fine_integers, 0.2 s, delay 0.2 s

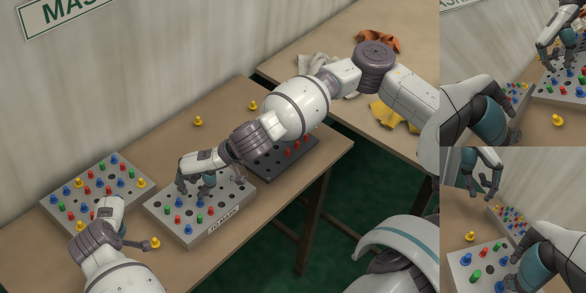R 660 331 913, 10 9 -99, 75 65 13, 12, tips 22 35 154, 23 80 155, 9 54 93. L 648 566 945, 20 -12 -97, -84 49 -23, 11, tips 21 -36 153, 23 -80 155, 9 -54 93. Base. Camera -91 840 2031, 54 -43 -72, -61 -79 1
66033,33115,91280,12710,28066,1840,1184,2174,3495,15390,2314,8001,15504,877,5438,9252,64842,56637,94503,-14980,26063,-3070,1051,2122,-3606,15298,2346,-7958,15450,856,-5436,9252,0,0,0

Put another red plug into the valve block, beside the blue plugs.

65999,27933,92300,12716,28113,1721,1138,2162,3567,15374,2309,8044,15481,874,5442,9251,64876,56662,94432,-14985,26070,-3070,1063,2145,-3594,15293,2330,-8004,15439,807,-5393,9260,0,0,0
